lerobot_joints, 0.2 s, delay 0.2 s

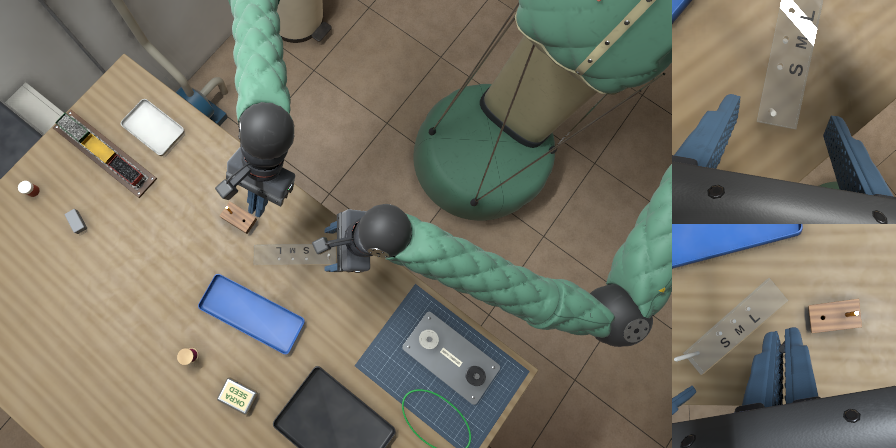R joints 62 45 -54 105 -121 89 33, 855 -232 1024, 40 11 -91, 27 -96 1, 5. L joints 59 21 -61 101 -126 86 19, 806 -83 947, 29 -31 -91, -73 -69 0, 68. Torso joints 691. Camera 923 22 1913, -16 -13 -98, -68 73 1
{"right_j1.pos": 61.7, "right_j2.pos": 44.8, "right_j3.pos": -54.0, "right_j4.pos": 105.5, "right_j5.pos": -120.7, "right_j6.pos": 88.9, "right_j7.pos": 33.5, "right_grip.pos": 4, "left_j1.pos": 59.0, "left_j2.pos": 21.5, "left_j3.pos": -61.0, "left_j4.pos": 101.1, "left_j5.pos": -125.8, "left_j6.pos": 85.8, "left_j7.pos": 19.4, "left_grip.pos": 62, "t1.pos": 690.6}

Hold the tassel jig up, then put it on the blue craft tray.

{"right_j1.pos": 62.6, "right_j2.pos": 44.6, "right_j3.pos": -53.6, "right_j4.pos": 107.1, "right_j5.pos": -114.4, "right_j6.pos": 87.8, "right_j7.pos": 21.7, "right_grip.pos": 0, "left_j1.pos": 59.0, "left_j2.pos": 21.5, "left_j3.pos": -61.0, "left_j4.pos": 101.2, "left_j5.pos": -125.9, "left_j6.pos": 85.7, "left_j7.pos": 19.6, "left_grip.pos": 62, "t1.pos": 690.6}
